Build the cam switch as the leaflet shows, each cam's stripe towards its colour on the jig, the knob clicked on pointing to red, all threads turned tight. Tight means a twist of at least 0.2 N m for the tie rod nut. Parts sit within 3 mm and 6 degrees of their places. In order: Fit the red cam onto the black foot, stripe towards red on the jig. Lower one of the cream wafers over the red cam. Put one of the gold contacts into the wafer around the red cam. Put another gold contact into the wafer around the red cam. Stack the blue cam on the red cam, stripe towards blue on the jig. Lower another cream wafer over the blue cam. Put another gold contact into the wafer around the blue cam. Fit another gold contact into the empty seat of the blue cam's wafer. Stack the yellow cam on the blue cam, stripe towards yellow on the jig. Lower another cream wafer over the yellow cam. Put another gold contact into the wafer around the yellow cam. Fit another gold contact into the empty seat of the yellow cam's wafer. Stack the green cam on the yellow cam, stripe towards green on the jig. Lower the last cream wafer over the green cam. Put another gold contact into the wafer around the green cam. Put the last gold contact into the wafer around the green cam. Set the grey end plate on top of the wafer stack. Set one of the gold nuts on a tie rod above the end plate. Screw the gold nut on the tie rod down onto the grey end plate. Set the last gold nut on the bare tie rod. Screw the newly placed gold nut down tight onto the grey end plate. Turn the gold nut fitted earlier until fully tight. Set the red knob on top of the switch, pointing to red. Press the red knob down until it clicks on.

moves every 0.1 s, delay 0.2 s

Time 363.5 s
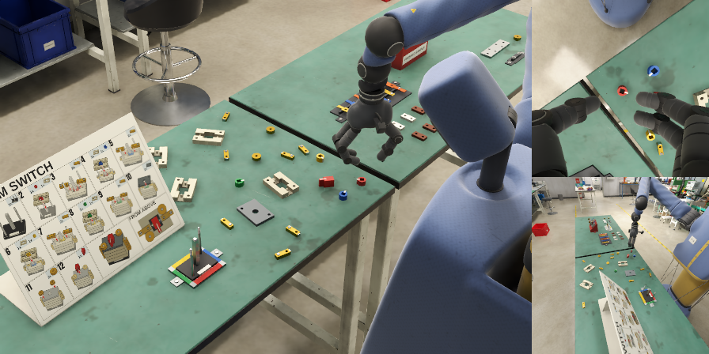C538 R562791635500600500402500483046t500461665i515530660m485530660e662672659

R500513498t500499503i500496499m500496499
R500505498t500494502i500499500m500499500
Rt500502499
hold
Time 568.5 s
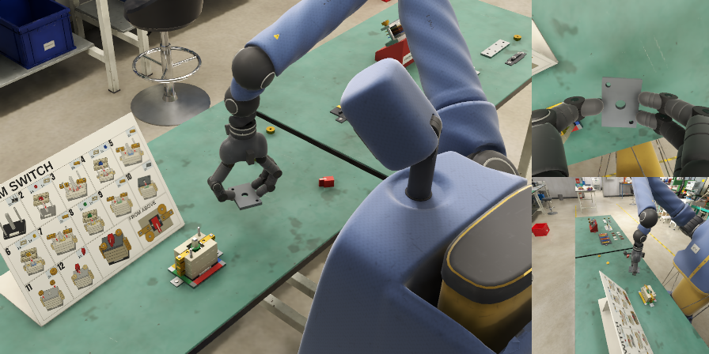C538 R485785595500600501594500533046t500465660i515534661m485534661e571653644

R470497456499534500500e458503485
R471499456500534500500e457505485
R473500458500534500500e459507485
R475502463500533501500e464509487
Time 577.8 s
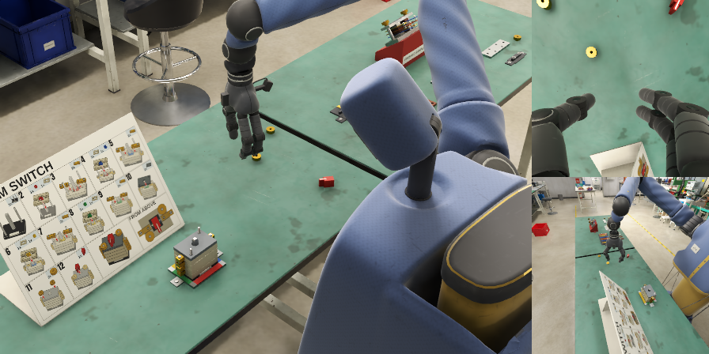C538 R485777640500600499544499410062t500451677i515536678m485535678e588662653

R518503557502509500500t500512500i500496500e518511506
R518509557502510500500i500499500m500499500e514515508
R517520557501511500500t500503499i500496499m500496499e509520510
R517530555501511500500t500504500i500499500m500499500e506525512
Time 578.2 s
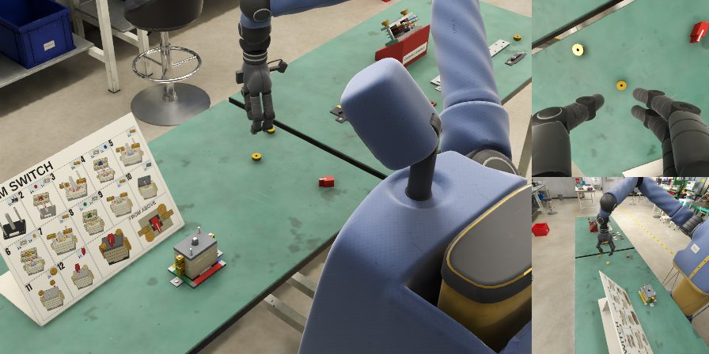C538 R494779666500600499532499405040t500465677i515527678m485528678e598666655

R515535549502510500500t500504499i500497499m500497499e503525511
R512535538502508500500t500508498i500495499m500495499e500523510
R507527523502506500500t500501500i500500499m500499500
R503518510t500500501i500503501m500502501
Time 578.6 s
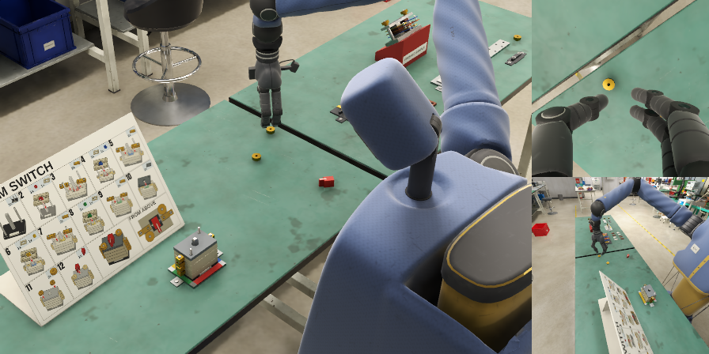C538 R501792689500600499517499402032t500470676i515525678m485526678e602675659

R500508502t500499501
R499502499
Rm500501500
hold
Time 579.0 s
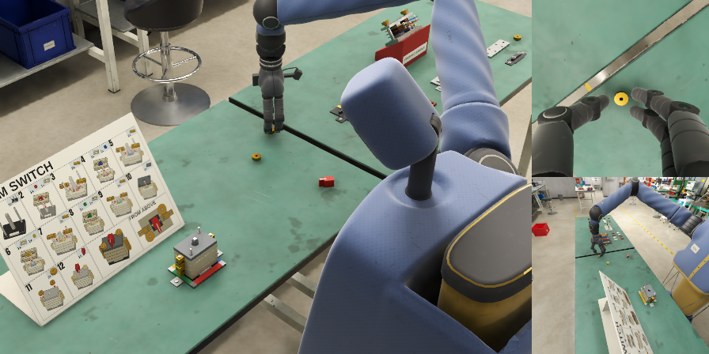C538 R503800693501600500513500401032t500472677i515526678m485526678e602680662

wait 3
R499497499
hold
hold
R500498498
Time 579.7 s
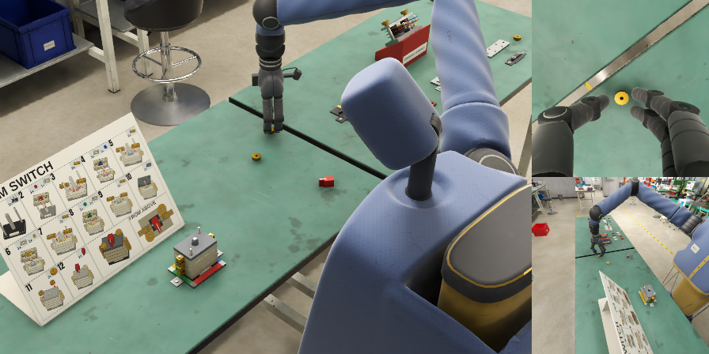C538 R502799694500600500514500401032t500472677i515527678m485526678e602680662

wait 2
R500501499500501500500
R500503498
R500504498500501501500
R500504498500501501500
R501504499500501500500
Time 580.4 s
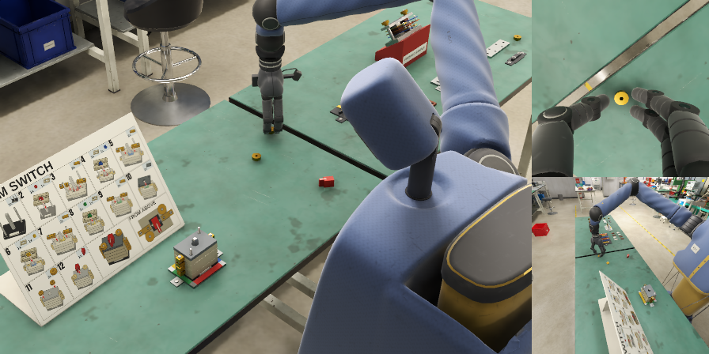C538 R502800693500600500513500401032t500472677i515527678m485526678e601681662

R501504499
R500504498
R500503498
R500502498
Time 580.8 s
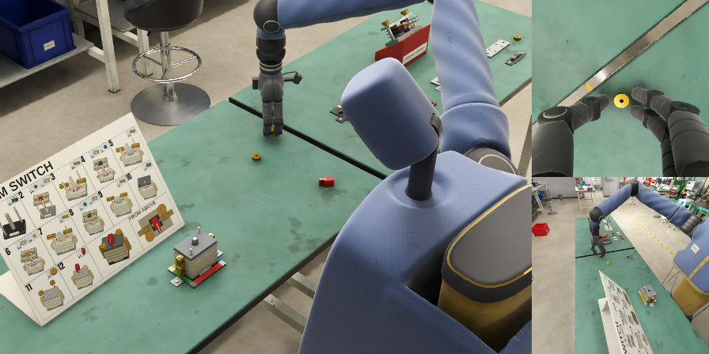C538 R502803693500600500511500401032t500472677i515527678m485526678e602682662

R500498499
hold
hold
hold
hold
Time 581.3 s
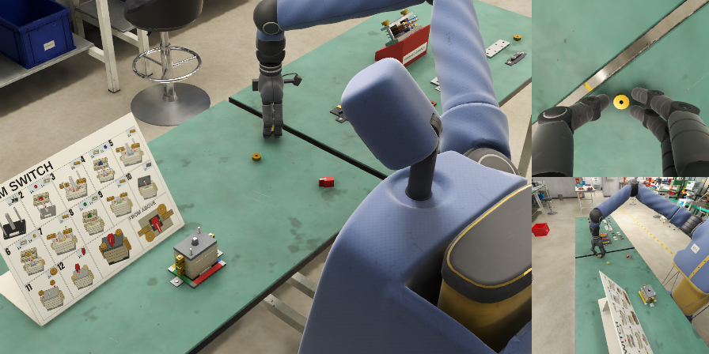C538 R502804693500600500511500401032t500472676i515527678m485526678e602683663

Ri500500499
Rt500503500i500496500m500497500
Rt500505500i500495500m500495500
Rm500495500
Rt500505500i500495500m500495500
Rt500505500i500495500m500495500
Rt500505500i500495500m500495500
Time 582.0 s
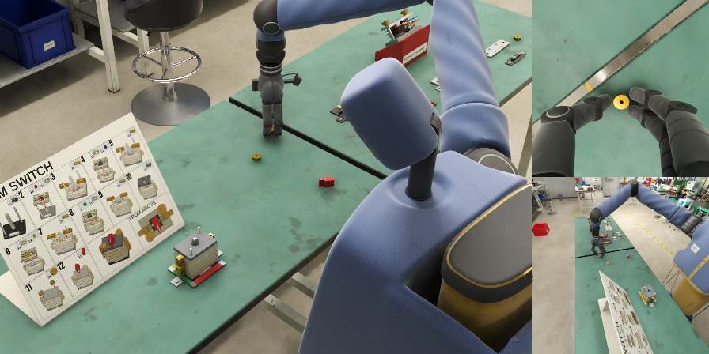C538 R502804693500600500511500401024t500476676i515523678m485522678e602683663

Rt500505500i500494500m500495500
Rt500499500i500499500m500495500
Rt500502499i500498499m500498499
Rt500506497i500495498m500497498
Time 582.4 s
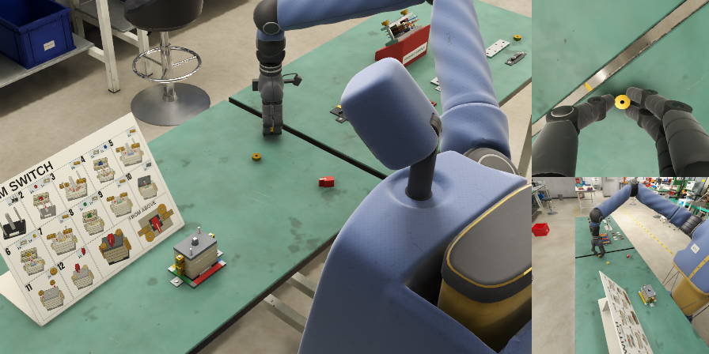C538 R502804693500600500511500401015t500481677i515518679m485517678e602683663

Rt500510496i500493497m500496497
Rt500508497i500495498m500496498
hold
R500492498t500506498i500495498
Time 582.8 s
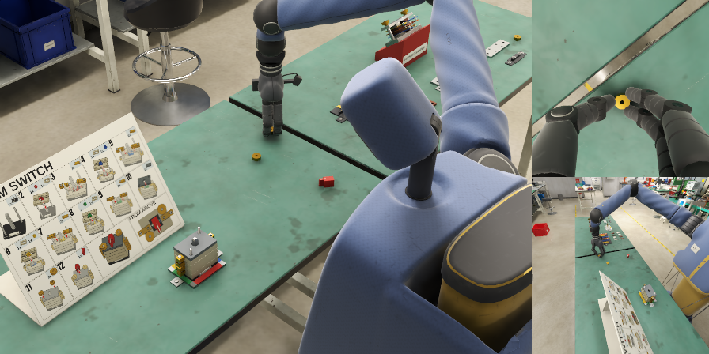C538 R502804693500600500511500401013t500481676i515517678m485516678e602683663

R500485498i500494498
R498472493500495500500
R496461485500489500500t500507498
R491453472500479500500i500493498m500495499e498473489
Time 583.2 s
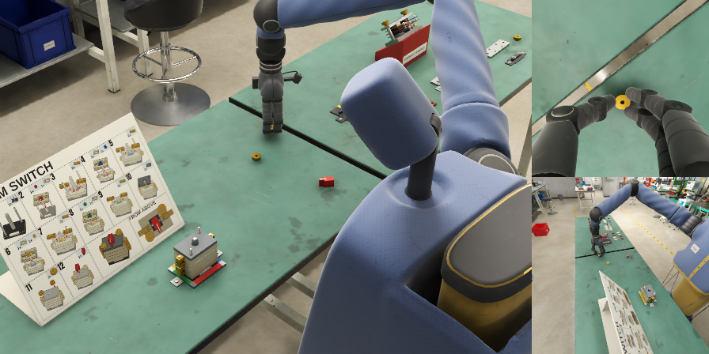C538 R502801693500600500511500401012t500482676i515517678m485516677e602682662

R487454460500469500500t500508497e494469486
R484462450500460500500t500509497i500492497m500494498e491471486
R483474443500453499500e488475487
R482486441500450499500t500508497e484480489
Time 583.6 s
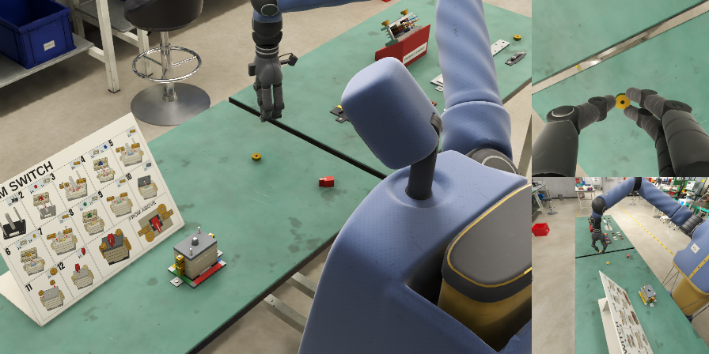C538 R499783683499600500540501409012t500482676i515517678m485516678e603671657

R481495440500449500500e482484491
R481499441500449500500e480486491
R481499440500449500500e478486490
R482499440500449500500e476486489
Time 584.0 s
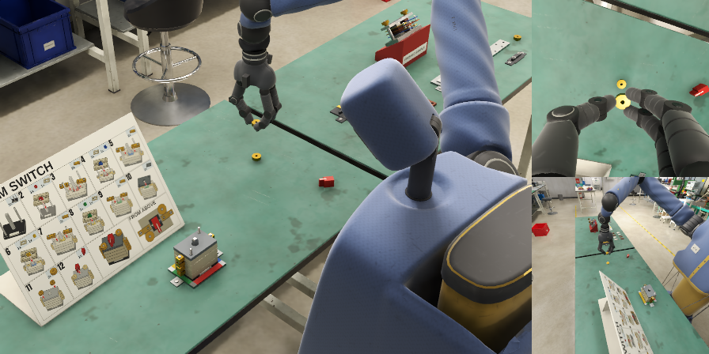C538 R491777658500600501591501458012t500482676i515517678m485516678e596660652

R482498440500449500500e474486488
R481498440499449500500e471486487
R481499439499449500500e469487485
R481500440500450500500e467487483
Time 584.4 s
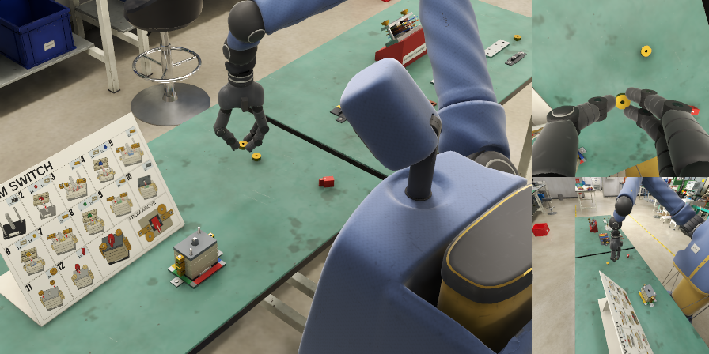C538 R483776633499600502594500533012t500482676i515517678m485516678e586652646

R481499440500450500500e466487481
R481498440500450500500e465487480
R482499440500450500500e464488478
R481499440500451500500e463489476
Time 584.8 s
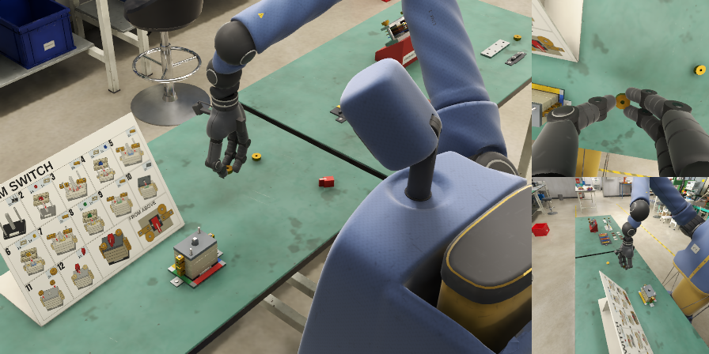C538 R475776608499600502546498589012t500482676i515517678m485516678e571645637

R481499441500453500500e464490474
R483499446500458500500e467491474
R486499453500464500500
R489501466500475500500
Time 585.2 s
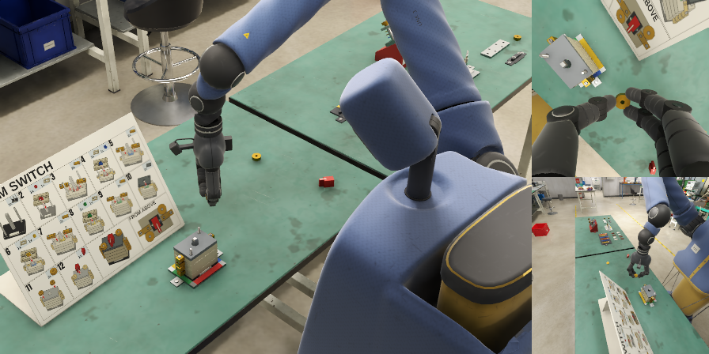C538 R466777583498600503475497597012t500482676i515517678m485516678e554638626

R493503479500485500500
R497502489499493500500
hold
hold
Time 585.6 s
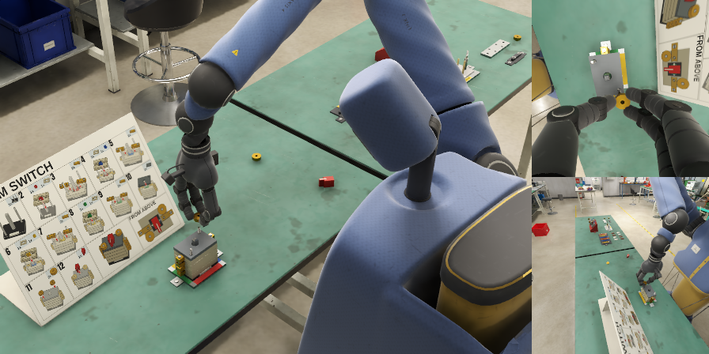C538 R462777568498600503439496579012t500482676i515517678m485516678e544636617

hold
R499499498500500500500
R499501498
R500503499
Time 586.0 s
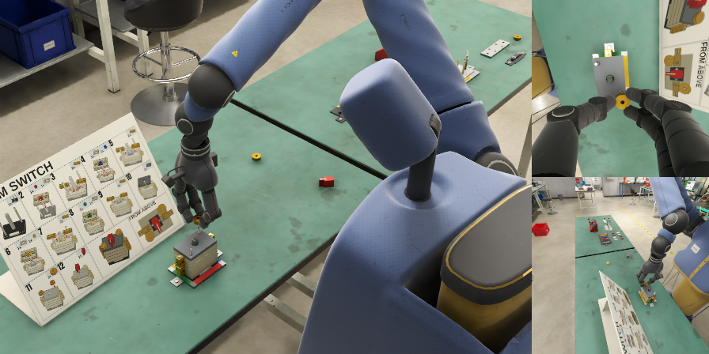C538 R462778567498600502437497578012t500482676i515517678m485516678e544636617

R501504499
R501504499
R500504498501500500500
R500504498
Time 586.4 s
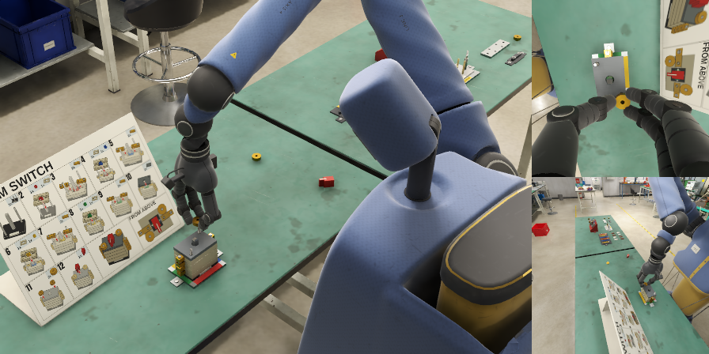C538 R461779567498600502437497578012t500482676i515517678m485516678e543637618

R500504498
R500504499
R500504499
R500504498
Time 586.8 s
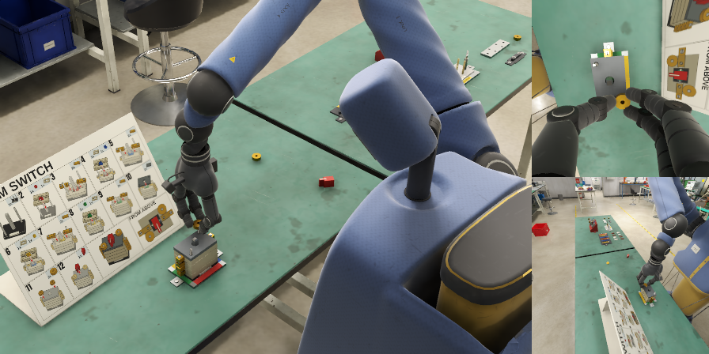C538 R461781567498600503437497578012t500482676i515517678m485516678e541638618

R500504498
R500504499
R500503499
R500501498
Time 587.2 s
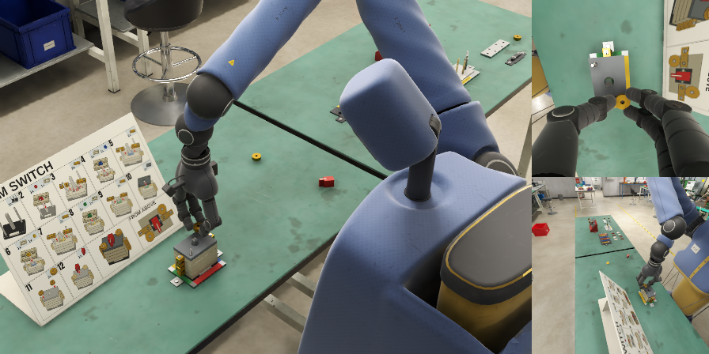C538 R461784567498600503437497578012t500482676i515517678m485516678e540639618

R500499498
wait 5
Rt500505498i500495498m500496499
Rt500501500i500499500m500499500
Rt500499500i500501500m500501500
Rt500497500i500502500m500503500
Rt500496500i500504500m500504500
Rt500495500i500505500m500506500
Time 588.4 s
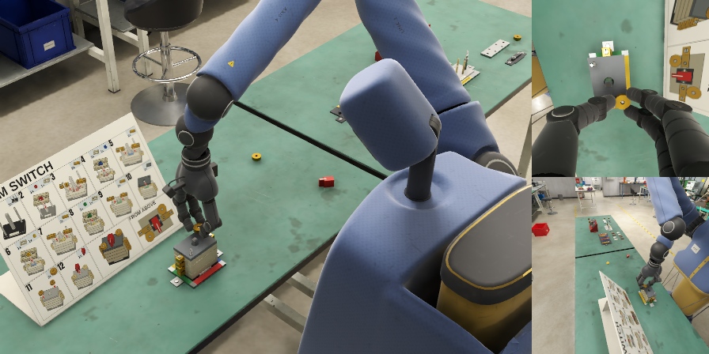C538 R462784567498600503437497578014t500481676i515518678m485517678e540639618

Rt500496500i500505500m500506500
Rt500497500i500503500m500504500
Rm500501500
hold
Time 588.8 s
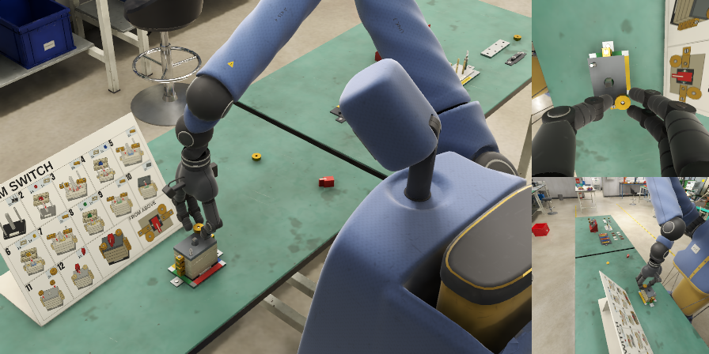C538 R461784567498600503437497578024t500476676i515523678m485523678e539640618

hold
R500498499
R500496499
R500493498
R500492498499500499500
R499493499498500498500
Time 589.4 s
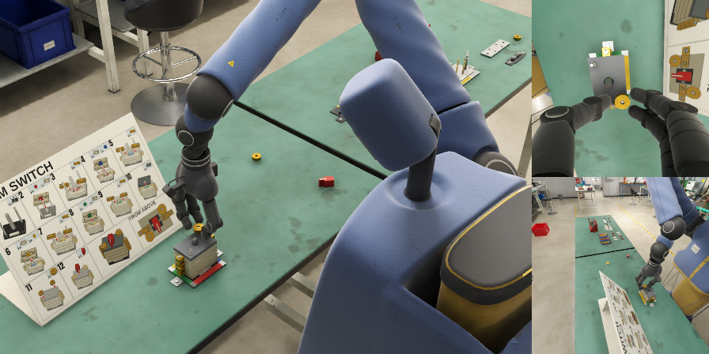C538 R461784567498600503437497578027t500475676i515524678m485524678e540639618

R499496499497500498500
R499498499
hold
hold
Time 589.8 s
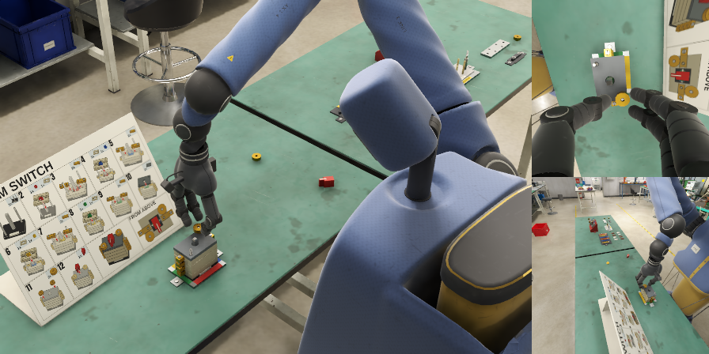C538 R461781567500600500437500578027t500475676i515524678m485524678e541639619

hold
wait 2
R501500499
hold
hold
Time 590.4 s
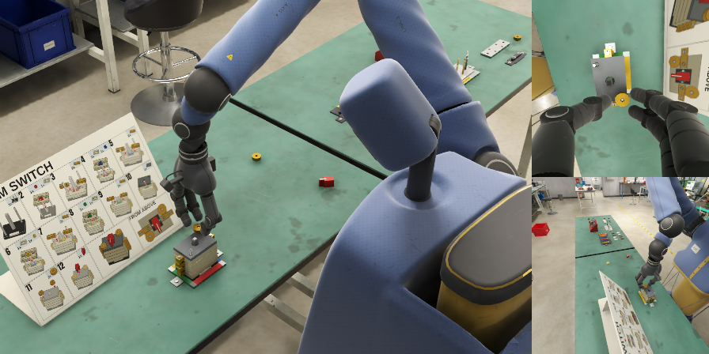C538 R461781567500600499437501578027t500475676i515524678m485524678e541639620

hold
Rt500504500i500495500m500495500
hold
Rt500504500i500495500m500495500
Rt500504500i500495500m500495500
Rt500504500i500495500m500495500
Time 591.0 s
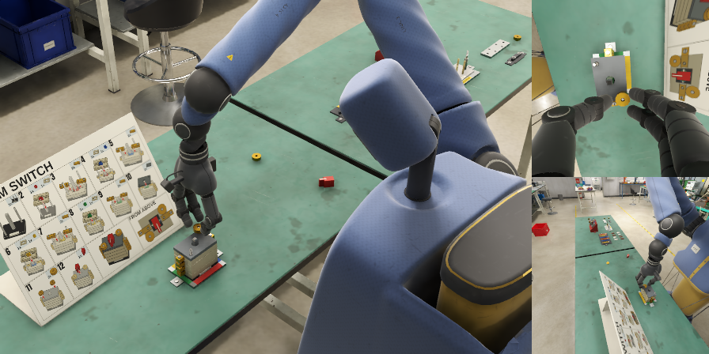C538 R462782567500600499437501578021t500477676i515521678m485521678e541640620

Rt500504500
Rt500502499i500497499m500498499
Rt500501500i500499500m500499500
R500500498t500502499i500498499m500498499
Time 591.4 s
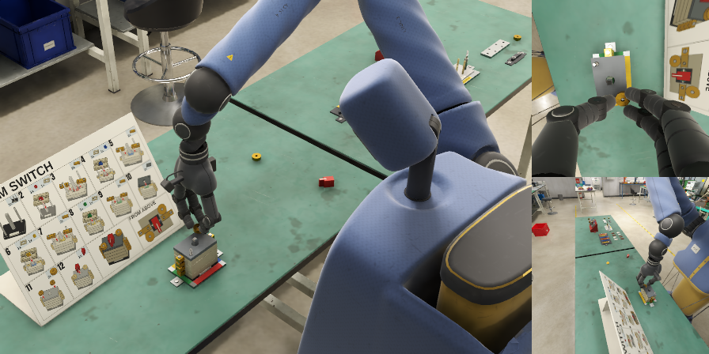C538 R461781567500600499437501578011t500482676i515516678m485515678e541640620

R499502498501500501500t500505499i500495499m500496499
R499503499501507501500t500508497i500493498m500493498
R499502498500525500500i500494498m500494498
R499501498500541499500t500497502i500503501m500502501e496511508
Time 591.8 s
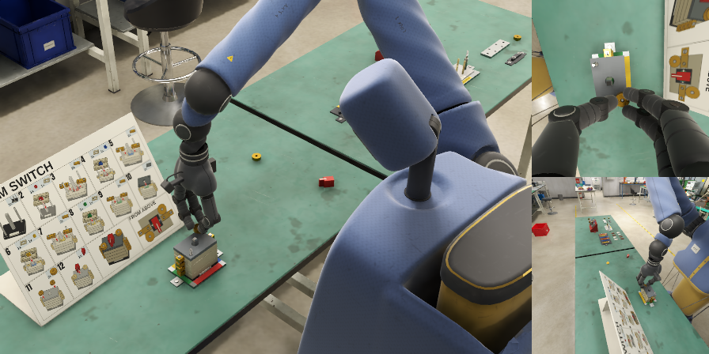C538 R461782567499600500438499579005t500486675i515513677m485513677e541640620

R499501498500549499500t500494503i500504501m500502501
R500501497500551500500t500492504i500505501e497513510
R499502498500551500500i500502501m500502501
R499501499500550500500t500496502
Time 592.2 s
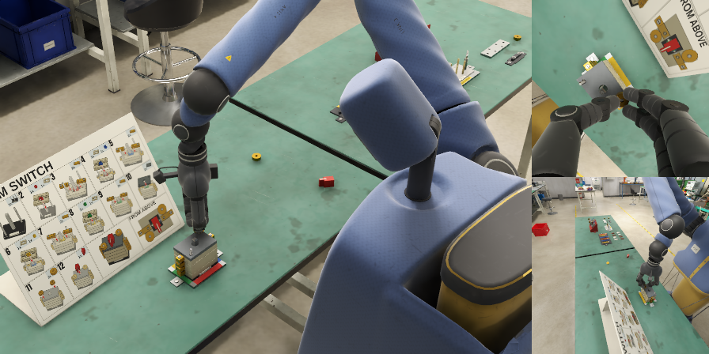C538 R461782567500600500493500600006t500486676i515514678m485515678e540643622

R499501499500550500500e497513510
R500500499500551500500t500501499m500499499
R499499499500550500500t500503499m500498499e498512509
R499500499500549499500m500497499
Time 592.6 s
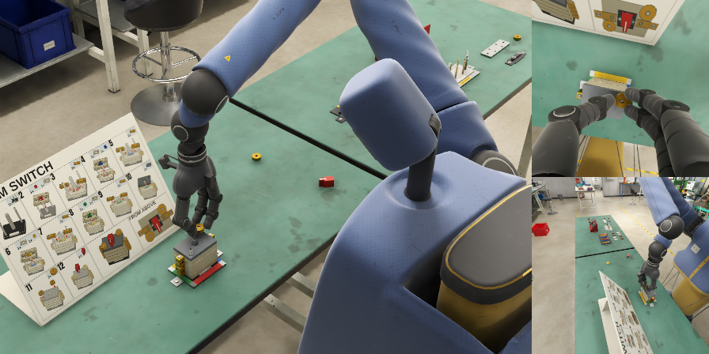C538 R460783567500600500563500578013t500480678i515515679m485517679e539648626

R500500499500550499500t500503498m500497499e498512508
R500500499500550500500t500503498i500499499m500496499
R500500499500550500500t500504498
R500500500500550500500m500496499e499512509
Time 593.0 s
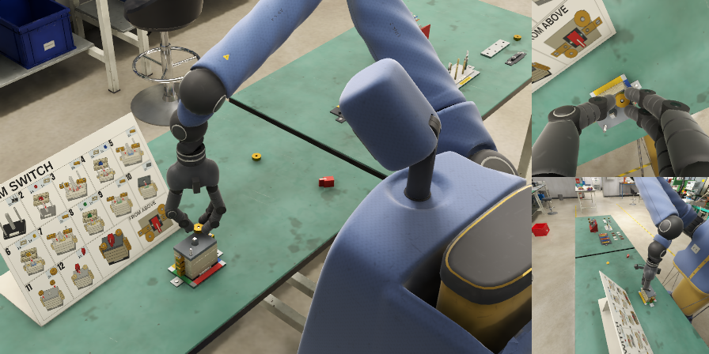C538 R460783568501600500599499514012t500482677i515516679m485517679e539652630

R500499500500549499500t500503499i500498499
R501499499500548499500t500505498i500495498m500495498
R501500499500547500500i500496499e500512507
R501500499500547500500
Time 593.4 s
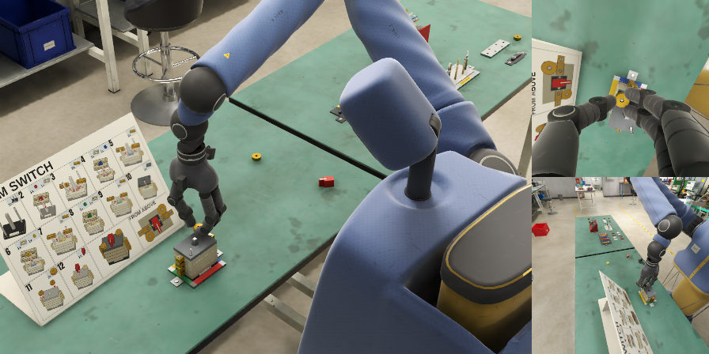C538 R460783568501600499583499444010t500483676i515515678m485516678e538657633

R501500499500548499500
R501500499500548499500e499511507
R501500499500548500500
R501501498501548500500e499510506
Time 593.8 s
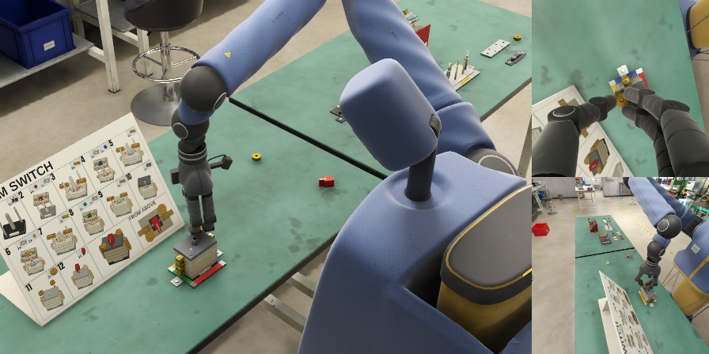C538 R461782568500600499525499403008t500483676i515514678m485513677e539662637

R501501498500548499500
R501501498500548499500e499510506
R501501498500548500500
R501501498500547500500
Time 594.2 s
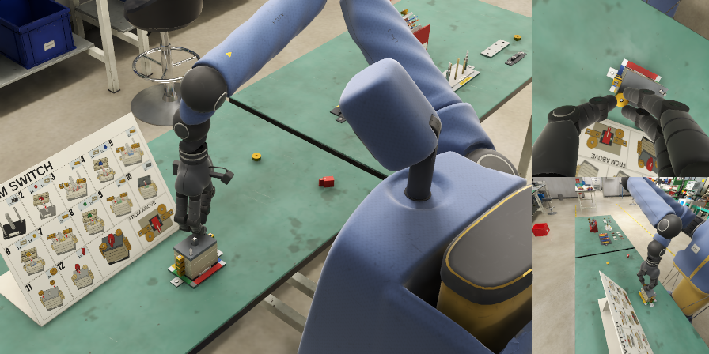C538 R461782568500600499456499410007t500484676i515513677m485513677e538666639

R501501497500548500500e499510505
R501501497500548499500
R501501497500548499500
R500501497500548500500e498510504
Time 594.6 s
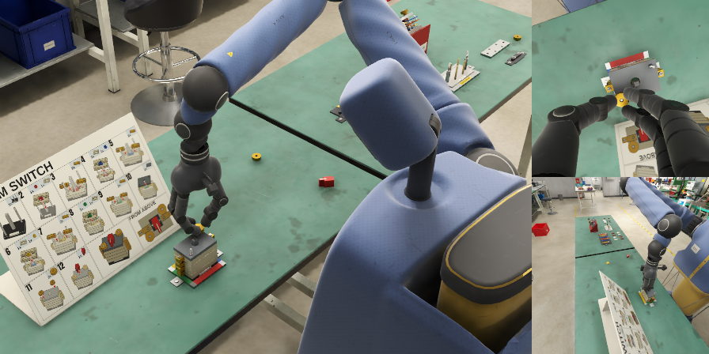C538 R461782568499600500408499461007t500484676i515513677m485513677e538669641

R500501497500540500500
R500501497500522500500
hold
hold
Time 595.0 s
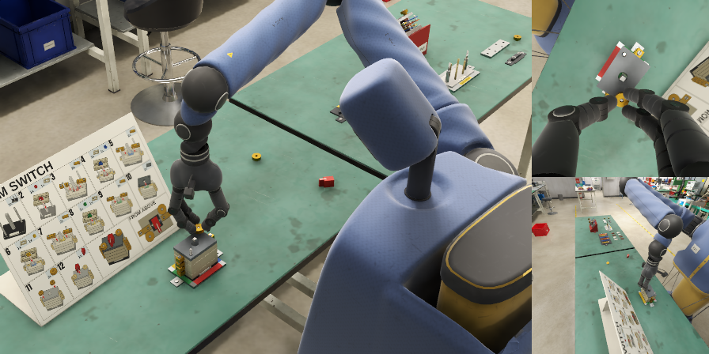C538 R461782568499600500403499523007t500484676i515513677m485513677e537672642

R500498498t500503499e502494498
R500495498500496500500t500501500i500499500m500499500e505483493
R500495498501482500500t500499500i500501500m500501500e505478490
R500497498500467499500t500497500i500502500e503483492
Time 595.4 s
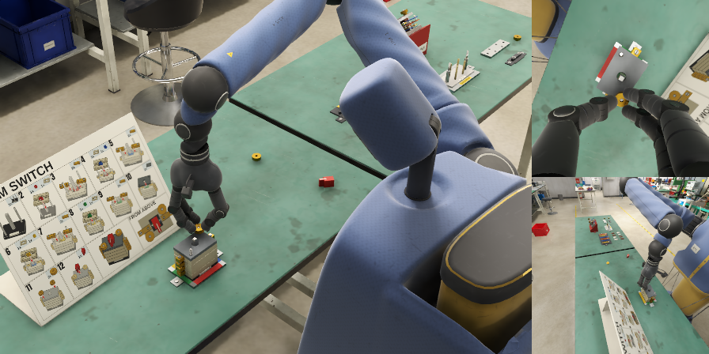C538 R461782568499600500403499524005t500485675i515513677m485513677e537671641

R500498499500458499500t500498500i500503500m500502500
R500499501500454500500
R500500501500453501500i500502500m500501500e504493497
R499499500500453500500t500499501m500502501
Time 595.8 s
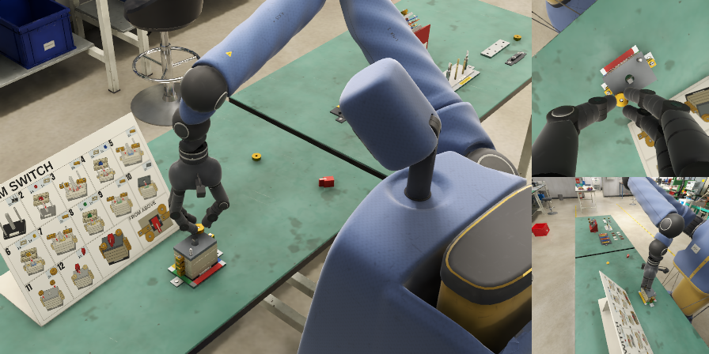C538 R461781567500600500403500474009t500483675i515515677m485515677e538664637

R499498499500453500500i500501501
R499499499500453500500t500499501i500501501e502492495
R499499499500453501500m500501500
R499498498500453501500
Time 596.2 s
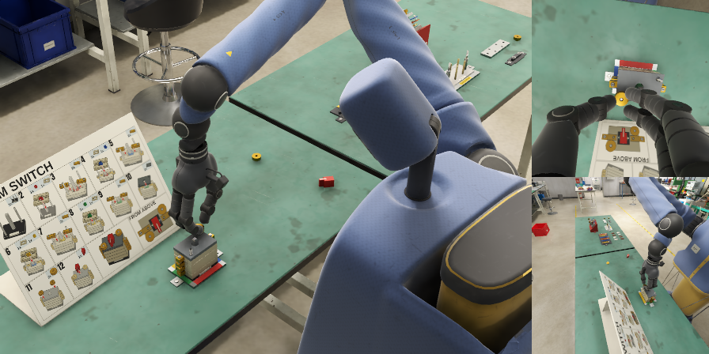C538 R461781568500600500443500418012t500482676i515517678m485516678e539660636

R499499499501453500500e501492495
R499499499501453500500
R499499498500454500500e500501501
R499499498500456500500
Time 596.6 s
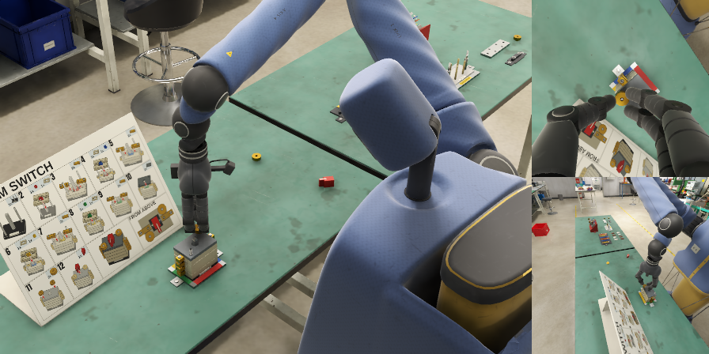C538 R461781568500600500510500401013t500482676i515517678m485517678e540656633

R499500498500455500500
R499499497500452500500e501492495
R499499498500451501500
R499498498500451501500e503490494
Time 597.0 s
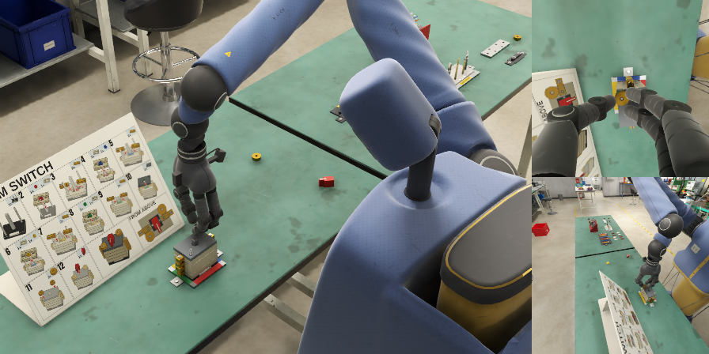C538 R460781568500600500571500429013t500482676i515517678m485517678e539655632

R500499498500451500500
R500499497500451500500
R500499497500451501500e502491493
R501499498500450501500
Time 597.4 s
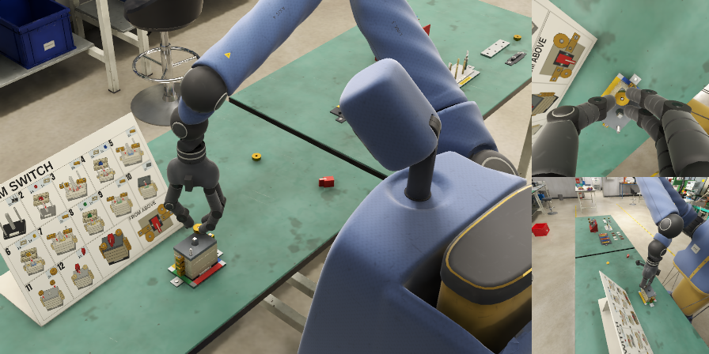C538 R460781567500600500600500495013t500482676i515517678m485517678e540651629

R501499498500451500500
R501498497500451500500e501490491
R500499498500451500500
R501499498500451501500
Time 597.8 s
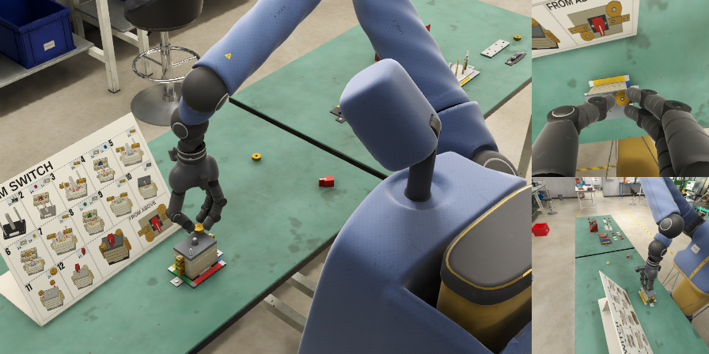C538 R460781567500600499577500564013t500482676i515517678m485517678e540646626

R501499499500451501500e502490492
R502499499500451500500
R501499498500451500500
R501499498500451500500e501490490
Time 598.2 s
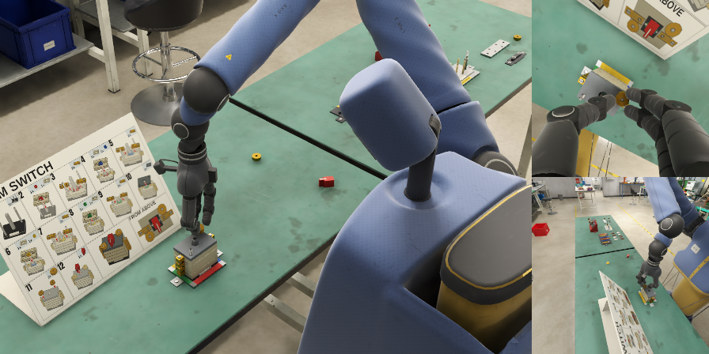C538 R461781567500600500514500599013t500482676i515517678m485517678e541641621

R501499499500451500500
R501498499500453501500
R501499500500464501500e502493494
R500499499500483500500
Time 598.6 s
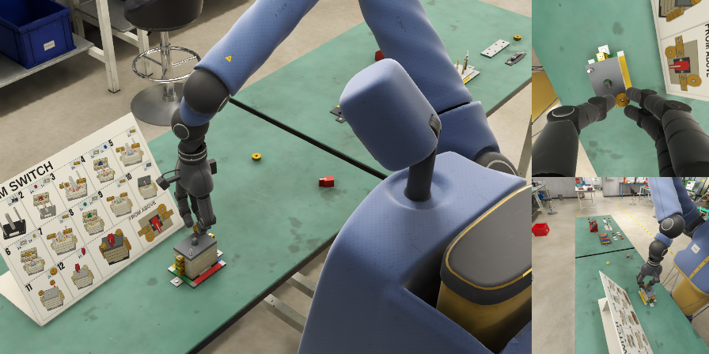C538 R461781567501600500444500583013t500482676i515517678m485517678e541637616

hold
R500499498500500500500
hold
R501500499t500502500i500498500m500499500
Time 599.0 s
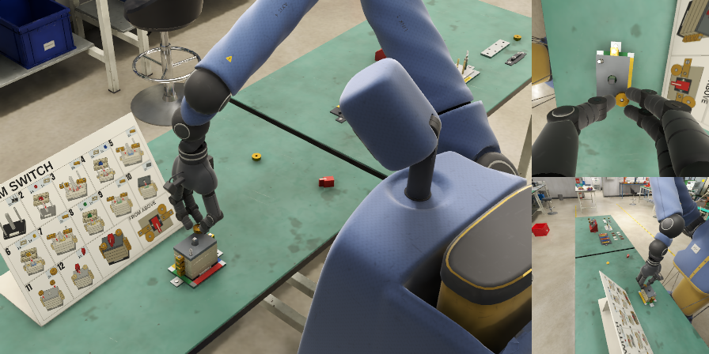C538 R461781567500600500426500567013t500482676i515517678m485517678e541634614

R500503499t500505499i500496499m500497499
R500504499500510500500t500501500i500498500m500499500
R500502499500528500500t500504498i500496498m500496499
R500501499500542500500t500499500i500501500m500499500
